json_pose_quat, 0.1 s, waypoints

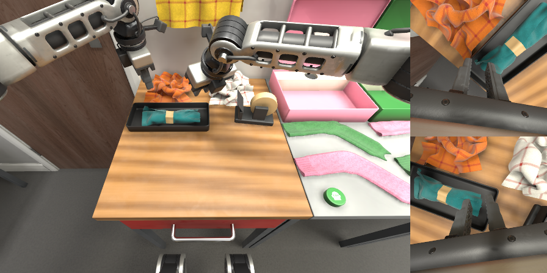R 545 12 920, 44 26 -86, 51 -86 0, 23. L 583 175 921, 14 0 -99, -86 -50 -12, 23. Base. Head 0 52. Camera 115 0 1250, 62 0 -79, 0 -100 0
{"right": {"position": [0.545, 0.012, 0.920], "rotation": [0.070, -0.929, -0.254, -0.258], "gripper": 0.023}, "left": {"position": [0.583, 0.175, 0.921], "rotation": [0.034, -0.864, 0.499, -0.061], "gripper": 0.023}, "base": [0.000, 0.000, 0.000], "head": [0.000, 0.908]}

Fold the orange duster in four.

{"right": {"position": [0.560, 0.027, 0.905], "rotation": [0.064, -0.935, -0.242, -0.251]}, "left": {"position": [0.588, 0.190, 0.911], "rotation": [0.026, -0.929, 0.364, -0.066]}, "head": [0.000, 0.914]}
